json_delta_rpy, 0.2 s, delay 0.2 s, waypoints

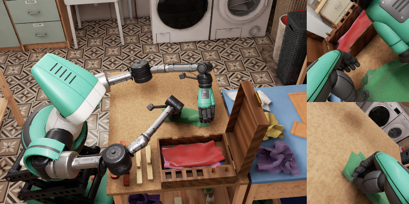R 557 178 29, 2 1 -100, -22 98 0, 0, tips 14 46 123, 22 56 125, 3 47 124, -12 47 122, -28 49 110. L 708 190 65, 8 5 -100, -10 99 4, 60, tips 15 -9 124, 21 -84 125, 4 -84 125, -12 -85 122, -27 -86 109. Base. Camera 716 -871 1171, -16 70 -70, 98 18 -4

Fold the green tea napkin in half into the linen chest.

{"right": {"position": {"x": 0.1, "y": -0.2, "z": 0.2}, "thumb": {"thumb_x": 2.6, "thumb_y": 11.3, "thumb_z": -4.8}, "index": {"index_x": -1.2, "index_y": -9.5, "index_z": -3.6}, "middle": {"middle_x": 0.6, "middle_y": -2.6, "middle_z": -1.2}, "ring": {"ring_x": 0.0, "ring_y": 0.8, "ring_z": 0.0}}, "left": {"position": {"x": -10.8, "y": -8.1, "z": -17.2}, "rotation": {"roll": 6.4, "pitch": 2.5, "yaw": -2.7}, "thumb": {"thumb_x": 0.1, "thumb_y": -0.1, "thumb_z": 0.2}, "index": {"index_x": 0.0, "index_y": -0.2, "index_z": 0.0}, "middle": {"middle_x": 0.0, "middle_y": -0.2, "middle_z": 0.0}, "ring": {"ring_x": 0.0, "ring_y": -0.2, "ring_z": 0.0}, "little": {"little_x": 0.2, "little_y": 0.5, "little_z": 0.1}}, "base": {"forward": 0.0, "left": -0.1, "turn_left": 0.0}}
